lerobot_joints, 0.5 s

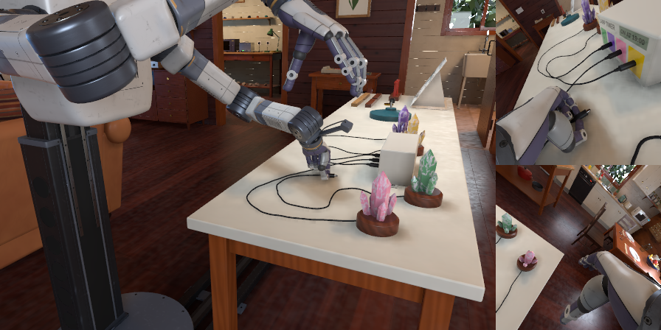R joints 86 19 -64 93 -128 99 -118, 610 -31 318, 0 0 -100, 100 0 0, 96, tips 15 -12 123, 21 106 124, 4 106 125, -13 107 122, -28 104 102. L joints 34 42 -48 95 17 -109 133, 533 375 -5, 21 4 -98, 15 -99 0, 3, tips 17 -33 106, 19 -58 108, 7 -43 74, -10 -40 66, -21 -39 60. Torso joints 657. Base. Camera 773 -646 396, -42 85 -33, 90 44 -1
{"right_j1.pos": 85.9, "right_j2.pos": 18.8, "right_j3.pos": -64.5, "right_j4.pos": 92.5, "right_j5.pos": -128.5, "right_j6.pos": 99.2, "right_j7.pos": -118.5, "right_grip.pos": 100, "right_thumb_x.pos": 14.9, "right_thumb_y.pos": -12.0, "right_thumb_z.pos": 123.1, "right_index_x.pos": 21.1, "right_index_y.pos": 105.6, "right_index_z.pos": 124.2, "right_middle_x.pos": 3.9, "right_middle_y.pos": 106.3, "right_middle_z.pos": 125.3, "right_ring_x.pos": -12.5, "right_ring_y.pos": 106.7, "right_ring_z.pos": 121.6, "right_little_x.pos": -28.1, "right_little_y.pos": 104.4, "right_little_z.pos": 102.2, "left_j1.pos": 34.3, "left_j2.pos": 42.1, "left_j3.pos": -47.5, "left_j4.pos": 94.5, "left_j5.pos": 17.0, "left_j6.pos": -109.3, "left_j7.pos": 133.1, "left_grip.pos": 3, "left_thumb_x.pos": 17.5, "left_thumb_y.pos": -32.8, "left_thumb_z.pos": 106.0, "left_index_x.pos": 18.5, "left_index_y.pos": -57.6, "left_index_z.pos": 107.9, "left_middle_x.pos": 6.7, "left_middle_y.pos": -43.5, "left_middle_z.pos": 73.8, "left_ring_x.pos": -9.8, "left_ring_y.pos": -40.1, "left_ring_z.pos": 65.8, "left_little_x.pos": -21.0, "left_little_y.pos": -38.8, "left_little_z.pos": 59.6, "t1.pos": 656.6, "forward.pos": 0.0, "left.pos": 0.0, "turn_left.pos": 0.0}

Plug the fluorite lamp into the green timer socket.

{"right_j1.pos": 86.0, "right_j2.pos": 18.8, "right_j3.pos": -64.5, "right_j4.pos": 92.4, "right_j5.pos": -128.5, "right_j6.pos": 99.2, "right_j7.pos": -118.5, "right_grip.pos": 100, "right_thumb_x.pos": 14.9, "right_thumb_y.pos": -12.0, "right_thumb_z.pos": 123.1, "right_index_x.pos": 21.1, "right_index_y.pos": 105.6, "right_index_z.pos": 124.3, "right_middle_x.pos": 3.9, "right_middle_y.pos": 106.3, "right_middle_z.pos": 125.3, "right_ring_x.pos": -12.6, "right_ring_y.pos": 106.7, "right_ring_z.pos": 121.6, "right_little_x.pos": -28.1, "right_little_y.pos": 104.3, "right_little_z.pos": 102.2, "left_j1.pos": 34.1, "left_j2.pos": 42.2, "left_j3.pos": -47.6, "left_j4.pos": 94.4, "left_j5.pos": 17.0, "left_j6.pos": -109.1, "left_j7.pos": 133.1, "left_grip.pos": 1, "left_thumb_x.pos": 18.7, "left_thumb_y.pos": -46.2, "left_thumb_z.pos": 100.0, "left_index_x.pos": 20.7, "left_index_y.pos": -44.8, "left_index_z.pos": 100.8, "left_middle_x.pos": 6.7, "left_middle_y.pos": -43.5, "left_middle_z.pos": 69.7, "left_ring_x.pos": -9.7, "left_ring_y.pos": -40.1, "left_ring_z.pos": 61.7, "left_little_x.pos": -20.2, "left_little_y.pos": -39.2, "left_little_z.pos": 55.5, "t1.pos": 656.5, "forward.pos": 0.0, "left.pos": 0.0, "turn_left.pos": 0.0}
